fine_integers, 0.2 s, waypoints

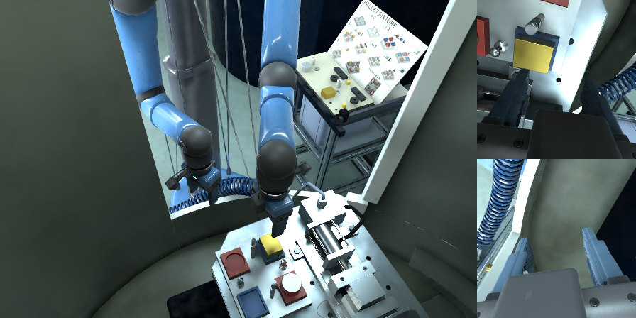R 313 -226 371, 0 0 -100, 95 30 0, 62. L 533 -170 481, 0 0 -100, -99 16 0, 64. Base. Camera 853 -485 1252, -52 36 -78, 58 81 0
31270,-22584,37101,18520,25351,-29,6168,53279,-16990,48109,-20327,23952,21,6391,0,0,0

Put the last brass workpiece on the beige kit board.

31236,-22568,37112,18526,25358,-21,6168,55997,-18559,46475,-19800,24390,24,6441,-9,15,0
